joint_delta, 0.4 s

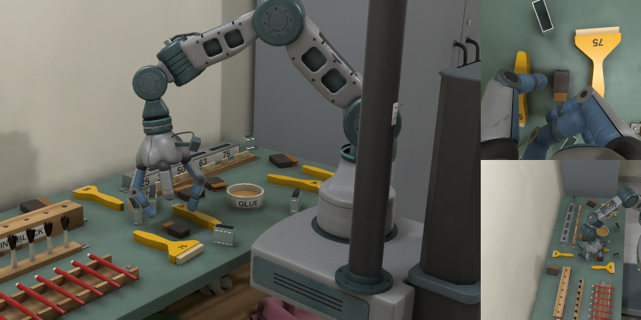R joints 65 -98 37 88 -16 64 -1, 431 110 56, -21 0 -98, 65 74 -14, 63, tips 0 -41 157, -15 0 128, 0 41 158, 23 0 97. Torso joints 567. Base. Camera -534 1012 615, 62 -72 -33, -75 -66 2

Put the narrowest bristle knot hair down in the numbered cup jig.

R420642581402297592299499t500500500i497500497m500500501r501500502 B500500500
